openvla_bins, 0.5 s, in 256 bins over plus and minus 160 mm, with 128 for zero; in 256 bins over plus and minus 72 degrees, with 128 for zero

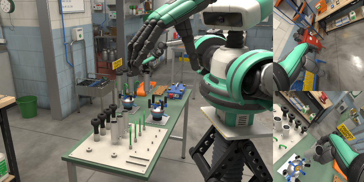R 68 -108 1656, 2 94 34, -99 -4 16, 35, tips 15 21 124, 24 71 125, 7 72 125, -10 43 56, -22 42 51. L 54 -47 464, 1 94 33, 99 -5 10, 96, tips 15 12 123, 21 -106 124, 4 -106 125, -13 -107 122, -28 -104 102. Base. Camera 780, -1 -94 -34

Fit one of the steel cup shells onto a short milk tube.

162 129 167 128 85 113 54 128 128 128 128 128 128 128 128 128 128 128 128 128 128 128 128 128 128 128 128 128 255 128 128 128 128 128 128 128 128 128 128 128 128 128 128 128 128 128 128
